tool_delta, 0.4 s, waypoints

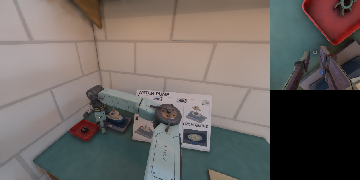R -199 496 472, 1 100 0, -38 0 92, 24. Base. Camera 545, 0 44 90, 100 0 0

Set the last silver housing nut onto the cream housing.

R500500512 B500500500
